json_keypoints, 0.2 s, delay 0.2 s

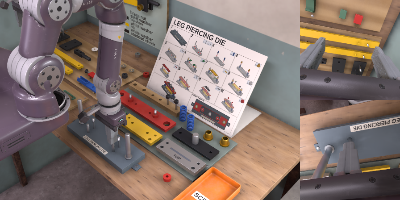R 262 -190 68, 0 0 -100, 1 100 0, 0. L 397 505 162, 0 0 -100, 0 100 0, 94. Base. Camera -303 -929 934, 56 56 -61, 71 -71 0
{"right": {"points": [262.5, -189.4, 188.1, 262.3, -199.7, 68.1, 262.5, -179.7, 68.0]}, "left": {"points": [396.8, 504.9, 282.4, 396.7, 561.6, 162.2, 396.8, 447.6, 162.6]}, "base": [0.0, 0.0, 0.000]}

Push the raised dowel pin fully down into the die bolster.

{"right": {"points": [262.9, -190.7, 174.0, 262.5, -200.7, 54.0, 262.7, -180.7, 54.0]}, "left": {"points": [398.1, 503.6, 282.7, 397.9, 560.5, 162.7, 397.9, 446.5, 162.8]}, "base": [0.0, 0.1, 0.000]}
